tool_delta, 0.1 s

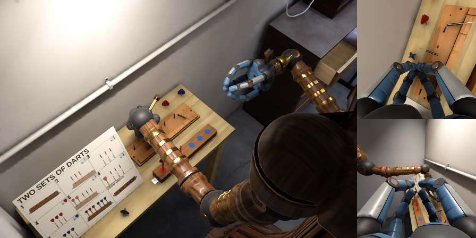R 221 1042 809, -87 1 -50, -34 72 60, 22, tips 0 -20 179, 21 0 179, 0 21 179, -21 0 179. L -103 1334 835, -4 88 48, 96 -11 26, 6, tips 0 13 179, 12 0 179, 0 -12 179, -13 0 179. Base. Camera 1431, 3 84 54, 100 -3 0

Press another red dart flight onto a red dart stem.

R534490530505496501500t500500500i500500500m500500500r500500500 L493547469469510497494t500496498i492500496m500508496r508499496 B500500500
